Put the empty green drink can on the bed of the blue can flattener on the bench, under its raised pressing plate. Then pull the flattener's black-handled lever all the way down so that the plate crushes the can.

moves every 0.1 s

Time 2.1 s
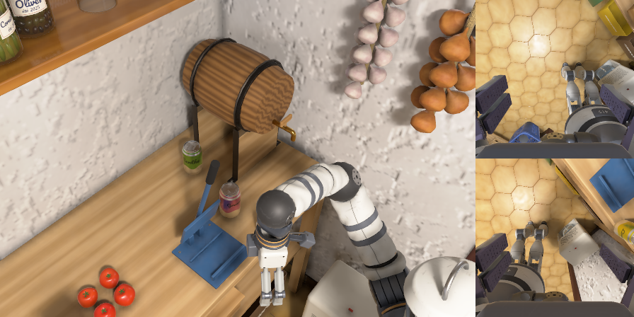C547 R523716365500600500494500600120e565690408 L530716255500600500494500600120e577690218

R500500500500500500480
R498502508501501502500
R496506521501503505500e505510517
R493510535502506508500e507518527
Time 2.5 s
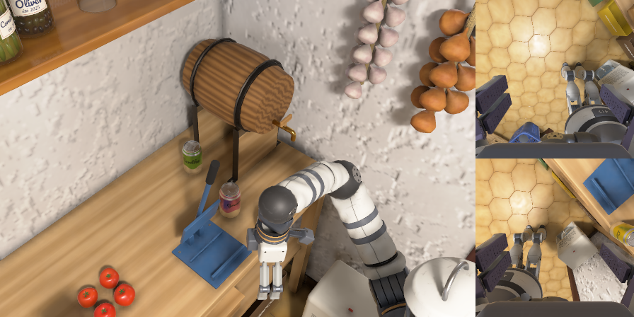C547 R522718371495600501497499600118e566691411 L530716255500600500494500600120e577690218

R491512543503507510500e509522530
R490512547504507511500e512524531
R490512550504508512500e514526530
R489512552504509512500e514528528
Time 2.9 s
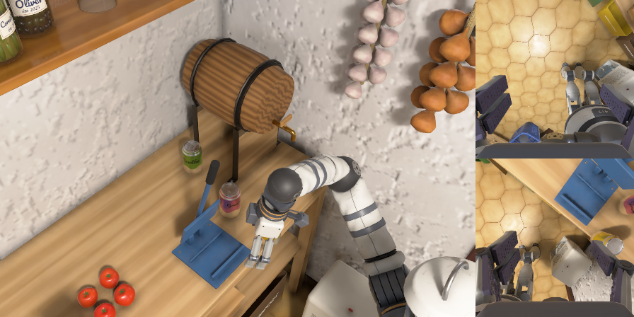C547 R518724392478597507509495599100e572702425 L530716255500600500494500600120e577690218

R489512553505509511500e511531525
R489510553505509511500e509533522
R489509553505509511500e509532519
R488509553505509511500e511530516
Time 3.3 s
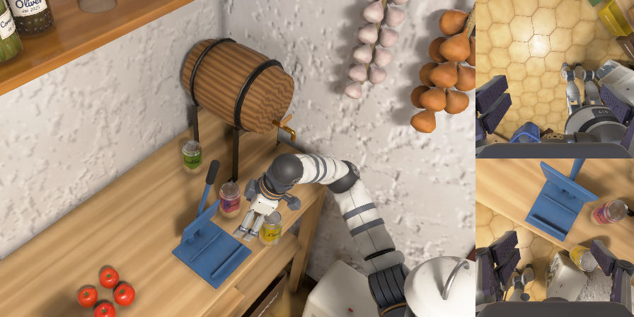C547 R513728415465592516523492597100e576716434 L530716255500600500494500600120e577690218

R487508554506509511500e511527513
R485508553506510511500e508525510
R483507553506510511500
R481507552506510511500
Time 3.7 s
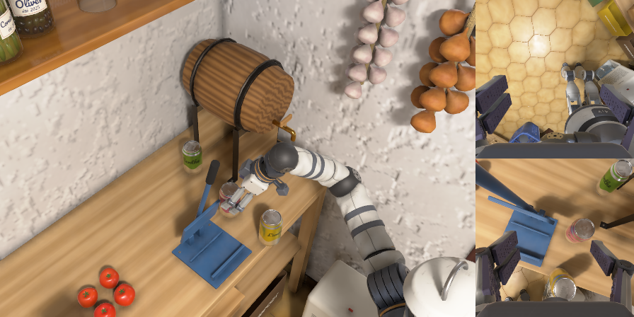C547 R507731438454584529538489592100e581726439 L530716255500600500494500600120e577690218

R478508550505510512500
R475509548505509512500
R473509547506509511500
R471511545506510511500
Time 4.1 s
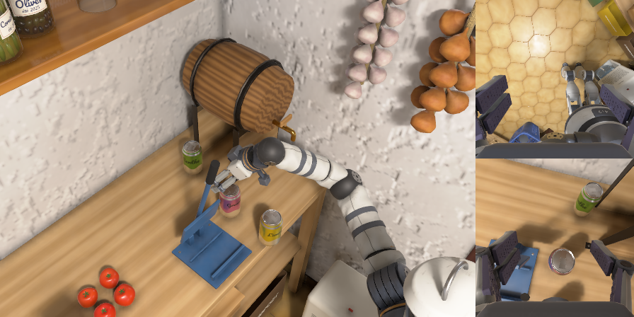C547 R496735458447574541552490585100e582730440 L530716255500600500494500600120e577690218

R469513543506510512500
R468514543506509512500
R468514543506509512500
R472512544506509511500
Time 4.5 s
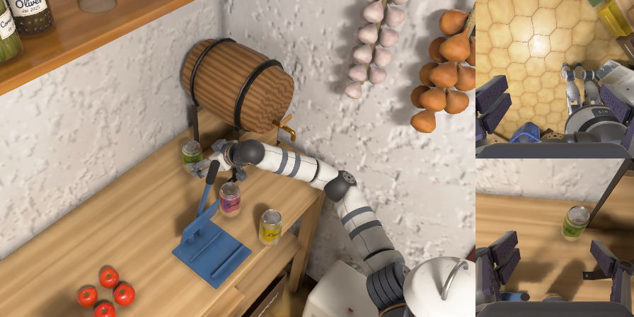C547 R483742477444563554565494576100e579731439 L530716255500600500494500600120e577690218

R476509547506509511500
R481507548505508511500
R487505545505507510500
R492506539505506508500
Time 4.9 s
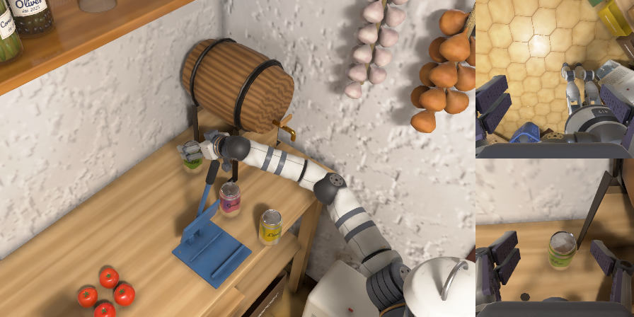C547 R476745498443551564574499567100e571730436 L530716255500600500494500600120e577690218

R495509530504504506500
R497508518
R498504508501501502500
hold
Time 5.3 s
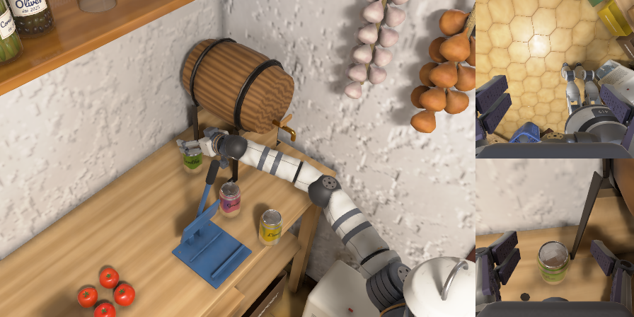C547 R475748504443548567576500565100e567731435 L530716255500600500494500600120e577690218

hold
R498517502
R496533504
R495539505
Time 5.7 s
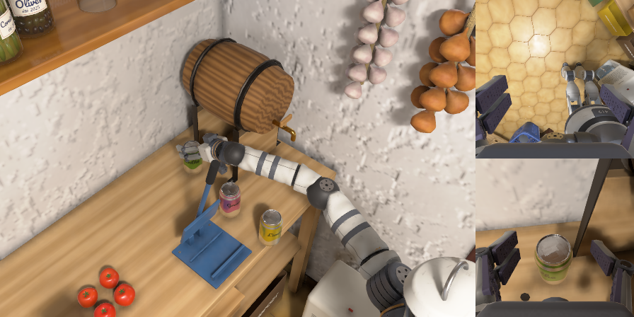C547 R474757505443547567576500565100e567733435 L530716255500600500494500600120e577690218

R496536504
R496530503
R497522502
R499512501
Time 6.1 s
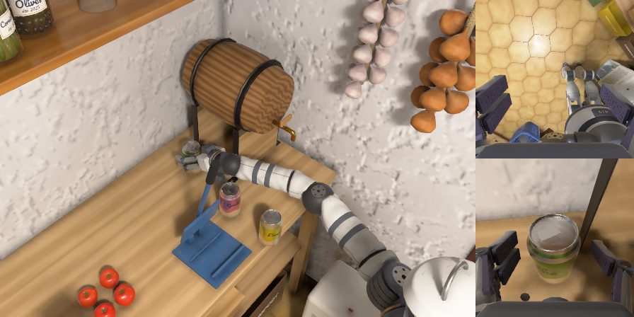C547 R473768507443547567576500565100e564737433 L530716255500600500494500600120e577690218

hold
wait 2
R500500500500500500462
R500500500
hold
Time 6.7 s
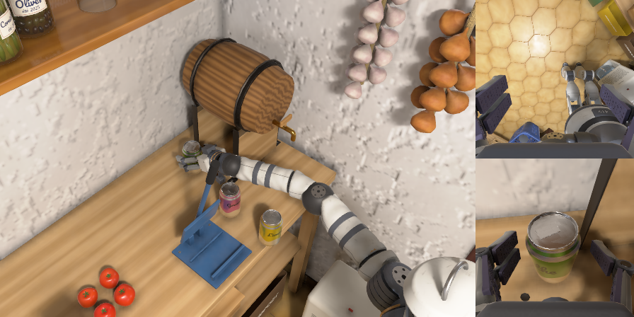C547 R473768507443547567576500565100e564737433 L530716255500600500494500600120e577690218

hold
hold
hold
hold
hold
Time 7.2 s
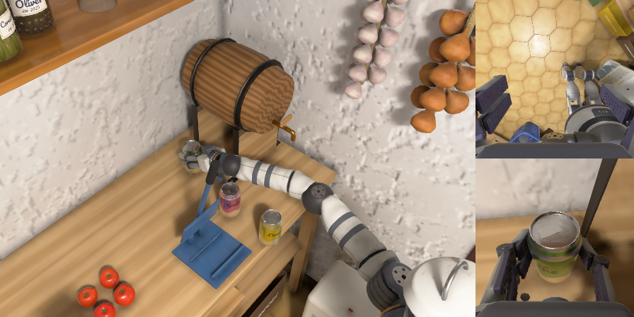C547 R473768507443547567576500565064e564737433 L530716255500600500494500600120e577690218

R500499500
R500490499499500500500
R501480498497501500500
R503472494493503500500
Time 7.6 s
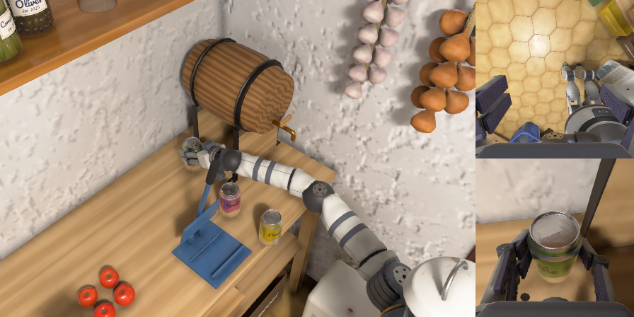C547 R473763506444549566577502564064e564736433 L530716255500600500494500600120e577690218

R505467490490506500500
R509465486487507500500
R513467482484508500500
R518471476483509500500e505486500
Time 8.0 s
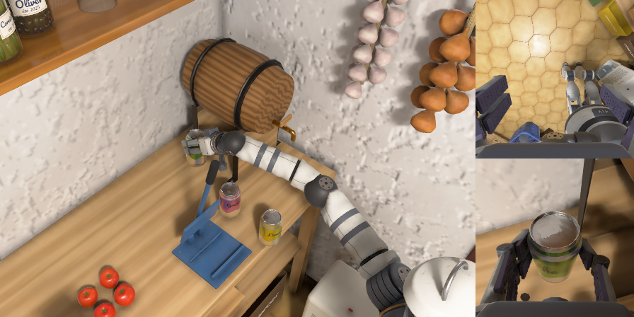C547 R478748499450562560583515554064e564728432 L530716255500600500494500600120e577690218

R522474472483510500500
R526477469483510500500
R529478466483510500500
R532484464483510500500
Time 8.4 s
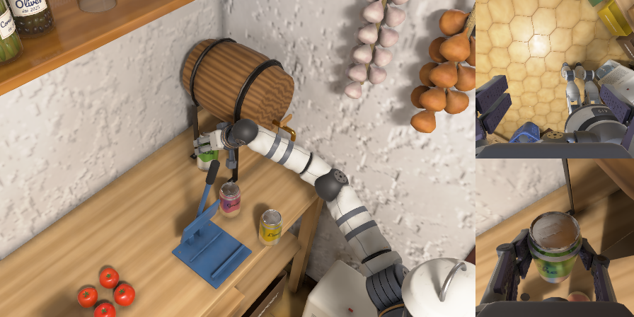C547 R489738485456575550589527537064e571724435 L530716255500600500494500600120e577690218

R532487462483510500500
R532489463482510500500
R531491463482510500500
R530494463482510500500
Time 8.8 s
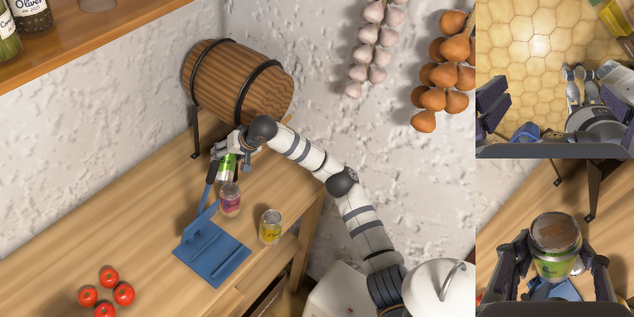C547 R503734468460584536592537516064e578725438 L530716255500600500494500600120e577690218

R527497463482510500500
R524501464482509500500
R521505464482509500500e505510505
R518510463482510500500
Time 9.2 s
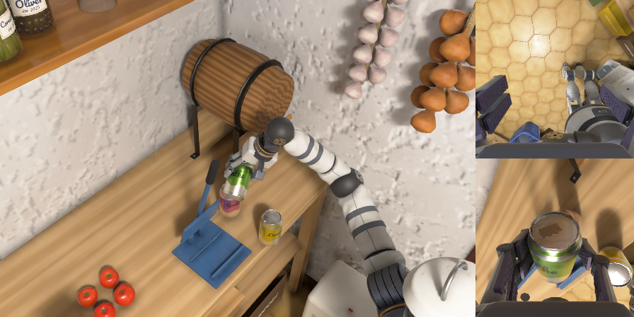C547 R512734453462590520591540494064e583728440 L530716255500600500494500600120e577690218

R513516462483510500500
R508522460483510500500
R503525460482510501500
R498529462482510501500
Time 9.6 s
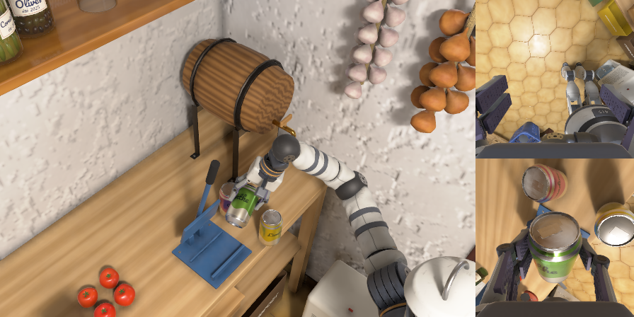C547 R515744436461592504588538471064e587734442 L530716255500600500494500600120e577690218

R493532465483510501500
R487534470483511501500
R481535475482511502500
R477533483483510502500
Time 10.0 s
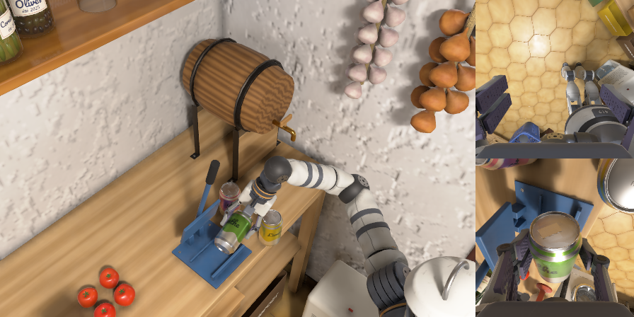C547 R508758424459590489580531449064e590738442 L530716255500600500494500600120e577690218

R474532490485509502500
R475529497487507502500
R478526501490506502500
R484521503494504502500
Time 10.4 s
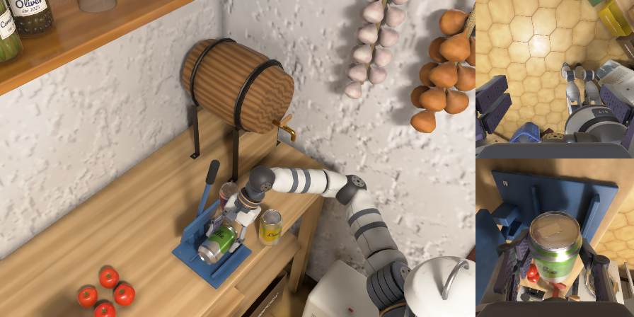C547 R498770423456587479574523437064e588739442 L530716255500600500494500600120e577690218

R490516503497503502500
R496509502
hold
R500500501
